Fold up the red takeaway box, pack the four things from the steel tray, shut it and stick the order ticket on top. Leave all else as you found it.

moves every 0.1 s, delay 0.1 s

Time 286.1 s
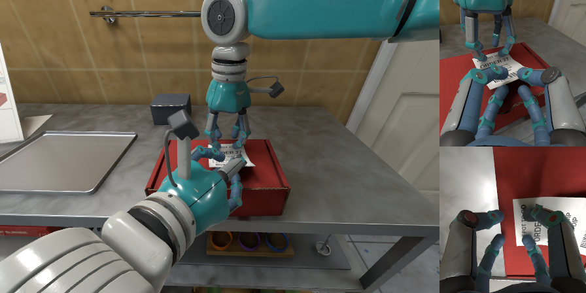C534 R503552333500600503428502431038t500476623i526500624m500527624r476500623e564492292 L502547303546526585568428486020t500517623i517500624m500483624r482500624e433549203 E501534

R501492497 L485493492
R501487491t500498500 L477490487501500500500
R501488481i500500499 L475488484e474498488
R500495473 L475489484
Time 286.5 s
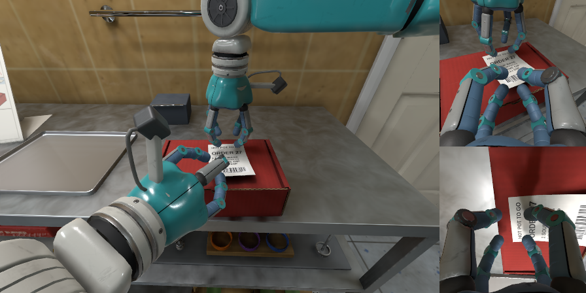C534 R504549329500600504428502431041t500473623i527500624m500527623r473500623e567491292 L493544298546525585568428485020t500517623i517500624m500483624r483500624e424549199 E501534

R501497471 L476489484
R500499476 L476489484
R500506485 L476489484e474492487
R500512494 L480491487e474493493
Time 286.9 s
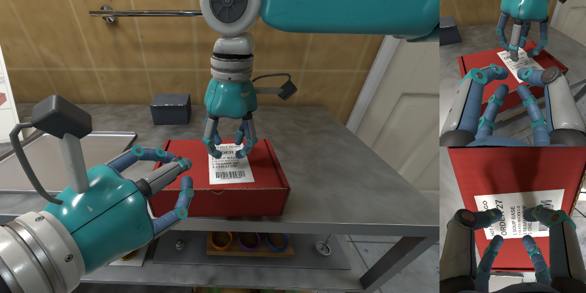C534 R504550319500600504427503431041t500473623i527500623m500527623r473500623e571493291 L482539291546525585568428485020t500517623i517500624m500483624r483500624e413546194 E501534

R500514499 L490495493
R500511500m500499500
R500506500
hold
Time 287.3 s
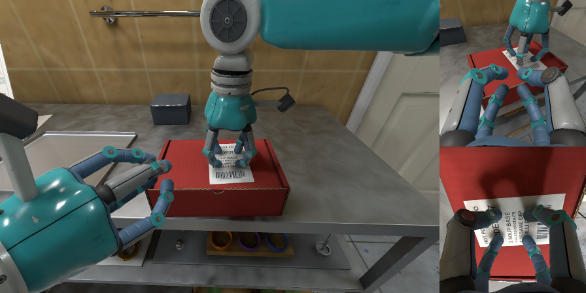C534 R504553319500600504428502431040t500473623i526500622m500527623r473500623e571495291 L480538290546525585568428485020t500517623i517500624m500483624r483500624e409545193 E501534

hold
Ri500500501
hold
Rr500500501 L500499502
Rm500500501
Ri501500502
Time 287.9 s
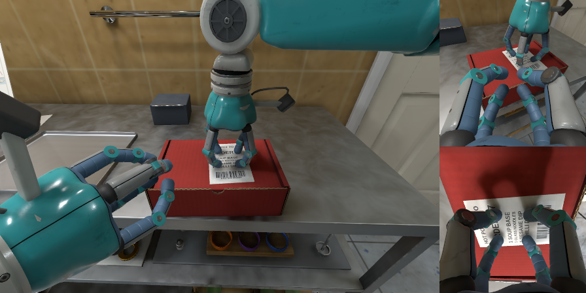C534 R504553319500600504428502431040t500473623i526500623m500527623r473500623e571495291 L480538290546525585568428485020t500517623i517500624m500483624r483500624e409545193 E501534

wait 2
R500496501
R500487499m500500501
R501487488i501500500
R502495476i500500499m500500499
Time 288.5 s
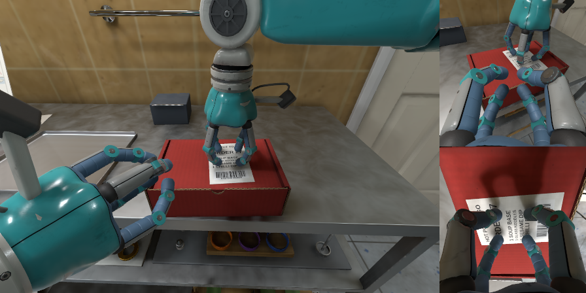C535 R504550318500600503427502431040t500473623i527500624m500527624r473500624e572494290 L480538290546525585568428485020t500517623i517500624m500483624r483500624e409545193 E501534

R502504482i499500499m500500499r500500499
R501508495
R500509500
R500508500
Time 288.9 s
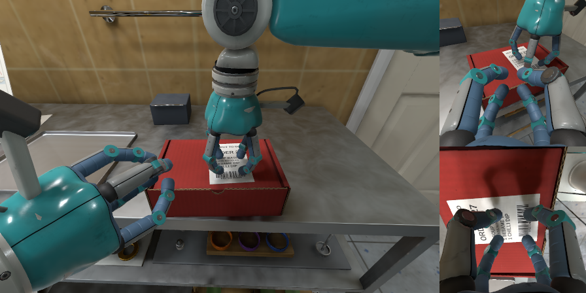C534 R504552312500600504427502431040t500473623i527500623m500527623r473500623e573496290 L480538290546525585568428485020t500517623i517500624m500483624r483500624e409545193 E501534

R500505499
hold
hold
R499489500t500498500i503500500m500503500r498500500
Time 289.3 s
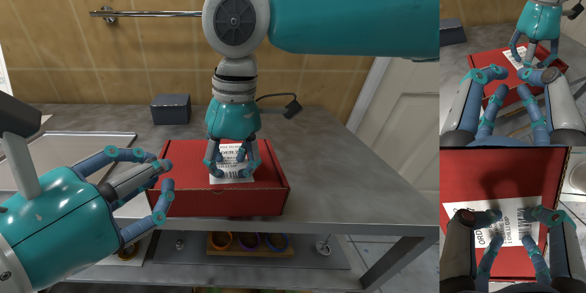C534 R504553312500600503428502431040t500473623i526500623m500527623r473500623e573496290 L480538290546525585568428485020t500517623i517500624m500483624r483500624e409545193 E501534

R499474500t500494501i506500501m500506501r495500501 L499499500t500504501i504500500m500495500r496500500
R508464500t500490500i511500500m500510500r490500500 L493498501t500512501i512500500m500487500r488500500e497498497
R520464497i508500500 L488498501e496497494
R532472496m500505500 L486499502t500508500e497497493
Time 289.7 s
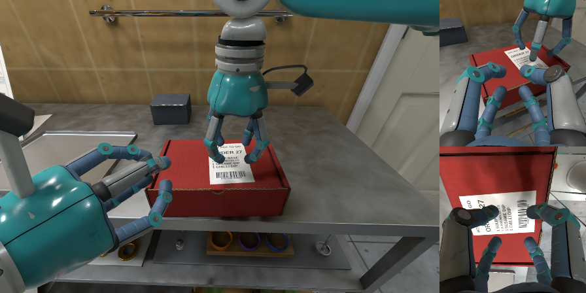C534 R508540312500600504427502431056t500465623i535500623m500535623r466500623e578490291 L477538291546525585568428485038t500526624i525500623m500475624r475500624e408544192 E501534

R539482495 L486499502e497497493
R542487494r499500500 L486499502e497497493
R542487493 L486499502e496497494
R542487493 L486499502e492496497
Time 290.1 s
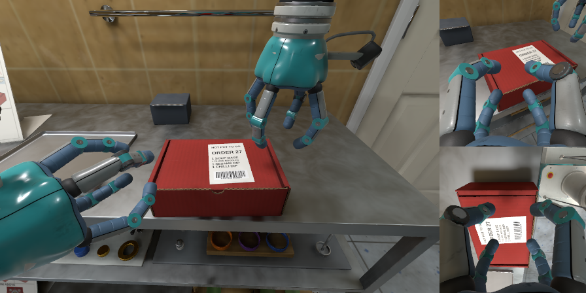C534 R526534309500600504427502431060t500463623i536500623m500536623r463500623e595487287 L471538292546525585568428485045t500529623i529500624m500471624r471500624e406543189 E501534

R539488493 L487499502e489496500
R524492496 L492499501e492498501
R508496498 Le497500500
hold
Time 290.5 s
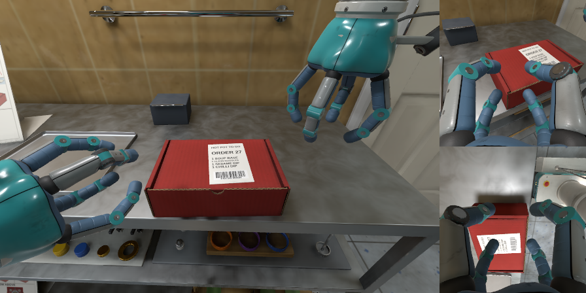C534 R537531307500600503428502431060t500463623i536500623m500536623r463500623e605485283 L467538292546525585568428485045t500529623i529500624m500471624r471500624e403542189 E501534

R500499500
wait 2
L500499499
R500499501
hold
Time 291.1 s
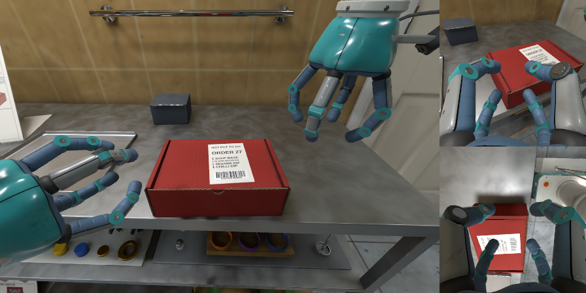C534 R537531307500600503427502431060t500463623i536500623m500536623r463500623e605485283 L467538292546525585568428485045t500529623i529500624m500471624r471500624e403542189 E501534

R499499500 L500499499
hold
R500499499
hold
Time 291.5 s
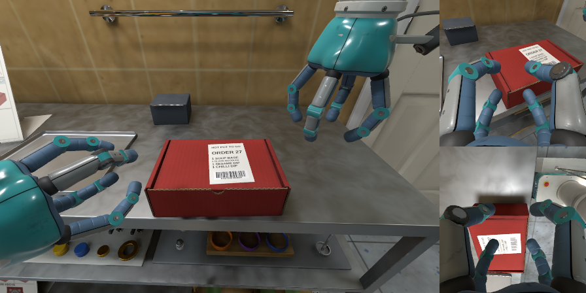C534 R536531308500600503427502431060t500463623i536500623m500536623r463500623e605485283 L467538292546525585568428485045t500529623i529500624m500471624r471500624e403542189 E501534

hold
hold
hold
hold
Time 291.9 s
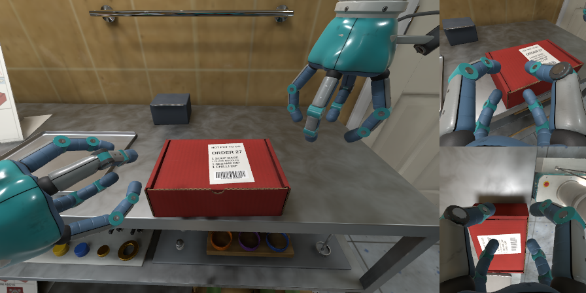C534 R537531307500600503427502431060t500463623i536500623m500536623r463500623e605485283 L467538292546525585568428485045t500529623i529500624m500471624r471500624e403542189 E501534

hold
hold
hold
hold
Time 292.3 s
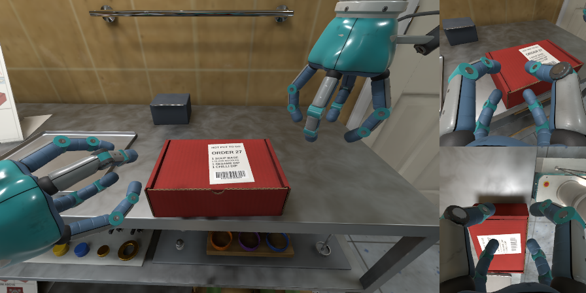C534 R537531307500600503427502431060t500463623i536500623m500536623r463500623e605485283 L467538292546525585568428485045t500529623i529500624m500471624r471500624e403542189 E501534

done
